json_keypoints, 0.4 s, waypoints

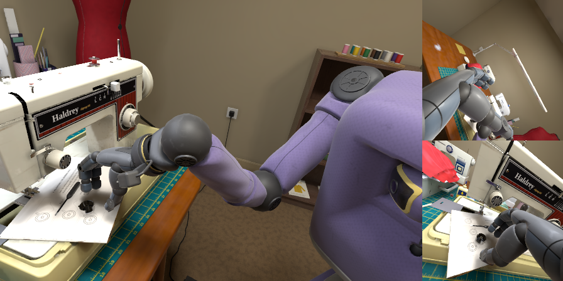R 656 -304 134, 29 -8 -95, 43 -88 20, 38, tips 17 14 106, 26 67 106, 7 67 106. L 514 90 487, 5 -98 17, -98 -1 22, 83, tips 17 11 104, 26 -92 107, 7 -92 107. Camera 683 62 447, -47 -74 -47, -87 47 14
{"right": {"points": [620.8, -294.9, 248.8, 643.5, -278.9, 128.6, 668.3, -329.5, 140.3], "thumb": [17.1, 14.0, 105.6], "index": [26.3, 67.2, 106.3], "middle": [7.2, 67.2, 106.3]}, "left": {"points": [508.4, 208.3, 465.9, 464.1, 89.7, 497.8, 564.2, 90.7, 475.5], "thumb": [16.7, 10.8, 104.2], "index": [26.3, -91.7, 106.6], "middle": [7.2, -91.7, 106.6]}}

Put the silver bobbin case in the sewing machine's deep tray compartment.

{"right": {"points": [643.7, -319.0, 230.2, 661.5, -283.9, 113.2, 688.8, -334.8, 116.4], "thumb": [17.2, 13.7, 105.7], "index": [26.3, 67.3, 106.2], "middle": [7.2, 67.3, 106.2]}, "left": {"points": [508.4, 208.3, 465.7, 464.0, 89.8, 497.6, 564.2, 90.7, 475.4]}}
